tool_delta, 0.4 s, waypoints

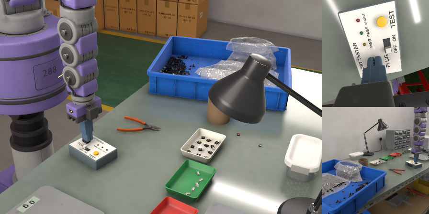R -215 737 1106, 3 100 -3, -67 0 -74, 0. Base. Camera 798, 1 49 87, 100 -2 0

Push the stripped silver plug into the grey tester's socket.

R499501503500506507499 B500500500
